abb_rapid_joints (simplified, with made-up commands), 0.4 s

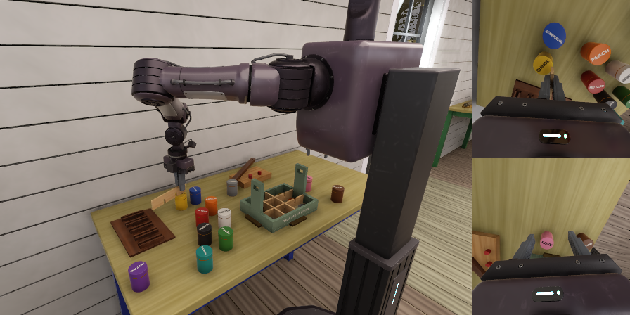R joints 103 66 -121 130 -77 -9 41, 328 -276 158, -3 -9 -100, -93 -35 6, 68. L joints 94 51 -119 89 -64 2 -121, 494 312 106, 0 0 -100, -94 -35 0, 5. Torso joints 829. Base. Camera -340 669 575, 75 -55 -37, -60 -80 0
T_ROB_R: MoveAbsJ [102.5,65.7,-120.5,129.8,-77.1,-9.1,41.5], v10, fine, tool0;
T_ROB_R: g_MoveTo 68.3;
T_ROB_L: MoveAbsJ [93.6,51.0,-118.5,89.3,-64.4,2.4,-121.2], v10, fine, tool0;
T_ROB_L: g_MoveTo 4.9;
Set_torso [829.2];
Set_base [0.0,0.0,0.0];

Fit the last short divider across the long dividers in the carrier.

T_ROB_R: MoveAbsJ [99.4,63.4,-120.5,132.9,-79.1,-10.8,64.1], v100, fine, tool0;
T_ROB_L: MoveAbsJ [90.4,42.6,-113.5,95.4,-66.7,-1.6,-90.6], v300, fine, tool0;
T_ROB_L: g_MoveTo 0.0;
Set_base [-0.1,0.0,0.0];
